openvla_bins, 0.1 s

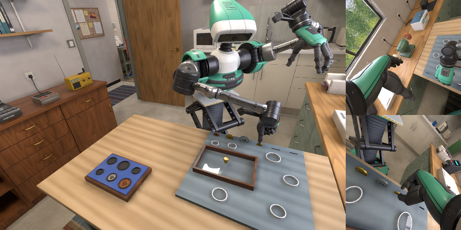R 397 106 784, 8 87 49, 48 -47 74, 5, tips 15 32 125, 15 62 126, 6 43 74, -10 40 66, -21 39 60. L 493 -183 649, 8 87 49, -40 -43 81, 96, tips 15 12 123, 21 -106 124, 4 -106 125, -13 -107 122, -28 -104 102. Base. Camera 564, -8 -87 -49

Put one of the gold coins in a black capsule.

128 128 128 128 127 128 14 128 128 128 128 128 128 128 128 128 128 128 128 128 128 128 128 128 128 128 128 128 255 128 128 128 128 128 128 128 128 128 128 128 128 128 128 128 128 128 128
